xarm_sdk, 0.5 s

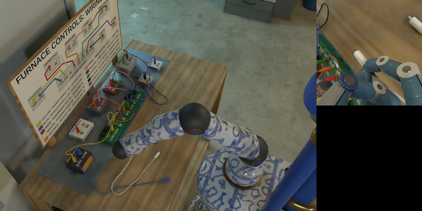R 506 34 924, 7 -67 -74, 7 74 -66, 13, tips 0 29 101, 7 -2 141, -7 -2 141. Base. Camera 138 685 2071, 26 -58 -77, -91 -41 1
arm.set_servo_cartesian([506.2, 33.5, 923.7, -138.2, 5.5, 179.6])
arm.set_gripper_position(78)
arm.move_thumb(0.0, 28.6, 101.3)
arm.move_index(7.3, -2.0, 141.0)
arm.move_middle(-7.1, -2.1, 140.9)
base.move(0.0, 0.0, 0.0)

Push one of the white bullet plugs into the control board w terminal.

arm.set_servo_cartesian([542.4, 15.9, 974.6, -159.1, 28.2, 159.3])
arm.set_gripper_position(83)
arm.move_thumb(0.0, 28.5, 101.4)
arm.move_index(-7.7, -2.3, 132.9)
arm.move_middle(8.6, -3.7, 131.4)
